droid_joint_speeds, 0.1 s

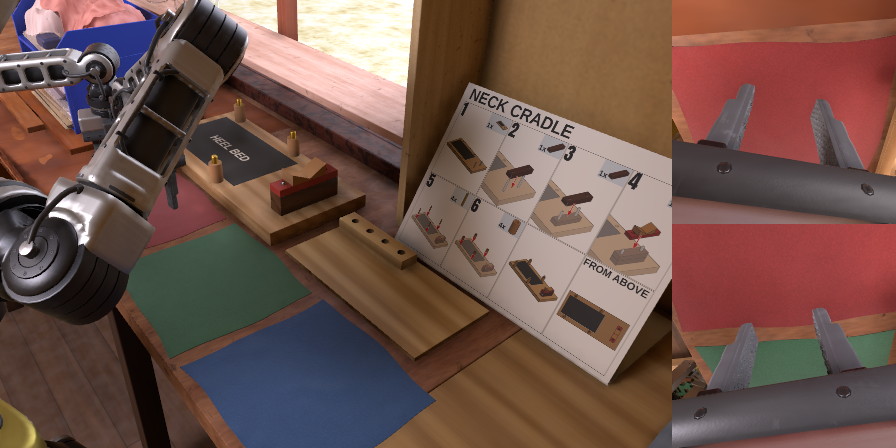R joints 124 -1 -126 94 -52 58 -2, 395 30 948, 0 0 -100, 96 -28 0, 50. L joints 87 44 -84 96 -92 94 103, 473 198 945, 0 0 -100, 78 -63 0, 51. Torso joints 389. Base. Camera -228 -685 1517, 72 41 -56, 50 -87 1

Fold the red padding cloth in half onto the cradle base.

[-0.12, -0.19, -0.10, -0.13, -0.05, -0.19, 0.31, 0.55, -0.14, 0.01, -0.04, 0.03, -0.11, -0.13, 0.60, 0.53, 0.000, 0.000, 0.000, 0.00]
